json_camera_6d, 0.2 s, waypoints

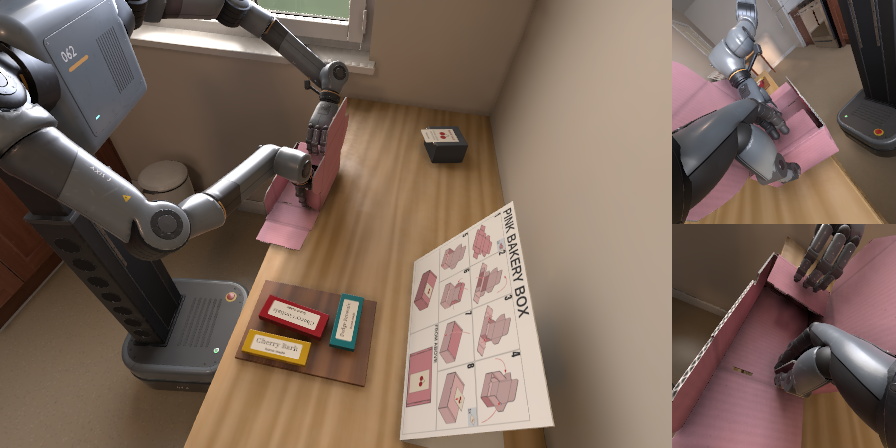R -91 -71 1056, -12 71 69, 46 -58 68, 0, tips 15 37 123, 24 51 123, 6 50 123, -13 50 121. L -62 -254 1136, -7 76 64, 27 -60 75, 49, tips 17 -15 123, 27 -80 124, 6 -82 124, -16 -81 121. Base. Camera 1605, 3 -67 -74
{"right": {"position": [-0.091, -0.071, 1.056], "rotation": [-0.879, -0.400, 0.258, 0.460, -0.577, 0.675], "gripper": 0.000, "thumb": [0.015, 0.037, 0.123], "index": [0.024, 0.051, 0.123], "middle": [0.006, 0.050, 0.123], "ring": [-0.013, 0.050, 0.121]}, "left": {"position": [-0.062, -0.254, 1.136], "rotation": [-0.960, -0.227, 0.165, 0.271, -0.604, 0.749], "gripper": 0.049, "thumb": [0.017, -0.015, 0.123], "index": [0.027, -0.080, 0.124], "middle": [0.006, -0.082, 0.124], "ring": [-0.016, -0.081, 0.121]}, "base": [0.000, 0.000, 0.000]}

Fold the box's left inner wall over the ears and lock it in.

{"right": {"position": [-0.094, -0.053, 1.066], "rotation": [-0.874, -0.422, 0.243, 0.460, -0.553, 0.695], "gripper": 0.000, "thumb": [0.018, 0.051, 0.119], "index": [0.024, 0.048, 0.122], "middle": [0.006, 0.047, 0.123], "ring": [-0.013, 0.050, 0.121]}, "left": {"position": [-0.060, -0.248, 1.140], "rotation": [-0.961, -0.226, 0.158, 0.266, -0.611, 0.746], "gripper": 0.042, "thumb": [0.017, -0.018, 0.123], "index": [0.027, -0.075, 0.124], "middle": [0.006, -0.078, 0.124], "ring": [-0.016, -0.076, 0.121]}, "base": [0.000, 0.000, 0.000]}
